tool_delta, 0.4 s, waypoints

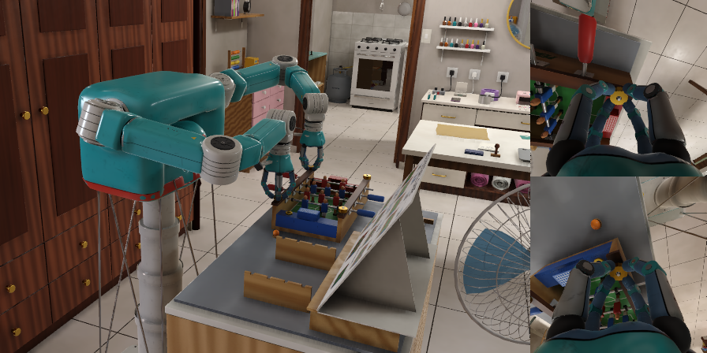R 60 566 1459, 1 100 -1, -3 1 100, 19, tips 0 -16 123, 16 0 123, 0 16 122, -17 0 123. L 178 569 1746, 0 100 1, -62 -1 79, 20, tips 0 17 123, 16 0 123, 0 -16 124, -17 0 123. Base. Camera 675, 1 33 94, 100 -4 0

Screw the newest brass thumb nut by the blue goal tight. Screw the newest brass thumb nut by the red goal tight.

R501500499500500501509t500495500i504500500m500505500r496500500 L500500499500500501509t500504500i505500500m500496500r495500499 B499500500
